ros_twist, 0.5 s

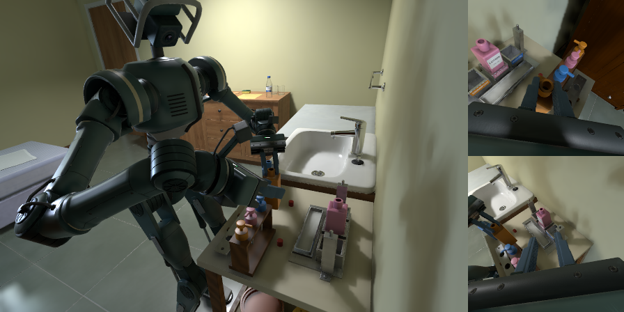R 500 -258 286, 43 73 -53, 86 -50 0, 30. L 410 -15 183, 38 -72 -58, -89 -46 -1, 23. Base. Camera 642 -641 546, -45 79 -42, 88 46 -8

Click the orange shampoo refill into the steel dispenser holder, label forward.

right_twist: {linear: {x: 0.000, y: 0.000, z: 0.000}, angular: {x: 0.00, y: 0.00, z: 0.00}}
right_gripper: {position: 0.030}
left_twist: {linear: {x: 0.205, y: 0.067, z: 0.051}, angular: {x: 0.01, y: 0.01, z: -0.14}}
left_gripper: {position: 0.014}
cmd_vel: {linear: {x: 0.000, y: 0.000}, angular: {z: 0.000}}
